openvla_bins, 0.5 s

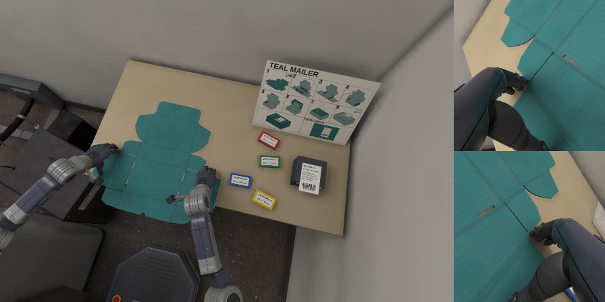R -90 142 1024, 10 36 93, -1 -93 37, 96, tips 15 -12 123, 21 106 124, 4 106 125, -13 107 122, -28 104 102. L -501 46 1053, -12 31 94, -47 82 -33, 96, tips 15 12 123, 21 -107 124, 5 -106 126, -13 -107 122, -28 -104 102. Base. Camera 1883, 0 -32 -95

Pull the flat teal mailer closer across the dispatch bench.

129 134 120 128 128 128 255 128 128 128 128 128 128 128 128 128 128 128 128 128 128 128 124 133 121 128 128 128 255 128 128 128 129 129 128 128 128 128 128 128 128 128 128 128 128 128 128
